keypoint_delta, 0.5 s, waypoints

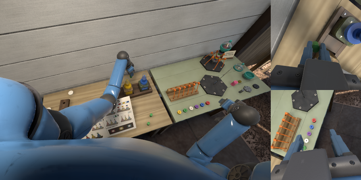R 515 571 235, 46 74 48, 71 1 -70, 68. L -37 722 581, 19 97 15, 62 0 -78, 20. Base. Camera 887, 0 86 51, 100 0 0

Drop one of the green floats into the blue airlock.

R500500500497500504503500497 L572395466493500519488500499 B500500500
